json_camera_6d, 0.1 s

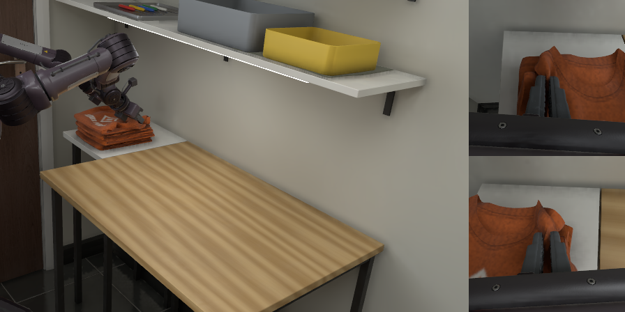R -353 -136 1931, 33 36 87, 82 35 -46, 8. L -451 -191 2030, 59 50 63, 57 30 -77, 5. Base. Camera 722, 10 -92 -37
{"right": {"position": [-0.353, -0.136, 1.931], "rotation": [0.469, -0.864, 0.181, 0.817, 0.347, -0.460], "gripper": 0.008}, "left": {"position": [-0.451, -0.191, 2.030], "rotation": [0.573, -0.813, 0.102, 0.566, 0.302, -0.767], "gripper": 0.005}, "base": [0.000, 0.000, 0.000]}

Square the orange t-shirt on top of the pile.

{"right": {"position": [-0.352, -0.133, 1.932], "rotation": [0.470, -0.864, 0.181, 0.817, 0.348, -0.459], "gripper": 0.043}, "left": {"position": [-0.451, -0.191, 2.030], "rotation": [0.574, -0.813, 0.103, 0.567, 0.303, -0.766], "gripper": 0.004}, "base": [0.000, 0.000, 0.000]}
